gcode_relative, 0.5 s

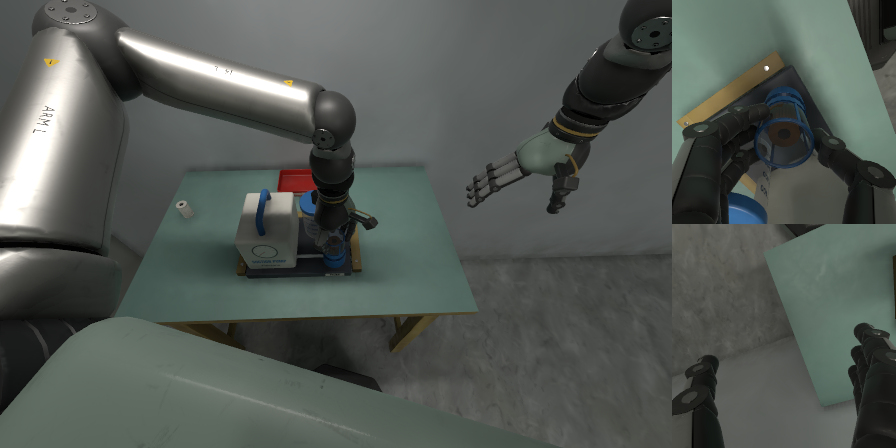R 534 -237 259, 0 0 -100, 0 100 0, 126, tips 0 -75 145, 23 74 147, 0 74 147, -23 74 147. L 445 105 121, 0 -1 -100, -94 35 0, 48, tips 0 34 145, 23 -22 146, 0 -33 147, -23 -24 147. Base. Camera 127 18 616, 58 15 -80, 25 -97 0

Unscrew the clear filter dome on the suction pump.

T2 G91 G1 X0.3 Y0.3 Z0.1 A0.0 B-0.2 C-2.7 S50.6
T2 M100 (thumb) 0.0 24.2 6.7
T2 M100 (index) 0.0 -11.8 3.8
T2 M100 (middle) 0.0 -14.3 3.0
T2 M100 (ring) 0.0 -16.3 4.7
